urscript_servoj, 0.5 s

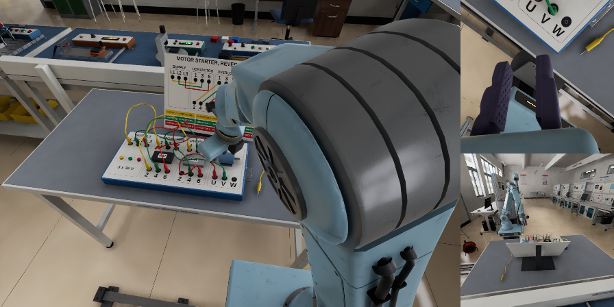R joints -80 18 -52 120 21 44 124, 403 271 1022, 17 21 -96, 78 -63 0, 24. Torso joints 496. Base. Head 8 50. Camera 17 195 1480, 64 9 -77, 14 -99 0
servoj([-1.3959, 0.3073, -0.9088, 2.1021, 0.3701, 0.7678, 2.1701])
rq_move(171)
set_torso([0.496])
set_base([0.000, 0.000, 0.0000])
set_head([0.1401, 0.8711])

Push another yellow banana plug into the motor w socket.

servoj([-1.1699, 0.5479, -0.9531, 1.8807, -0.0406, 1.4061, 2.0894])
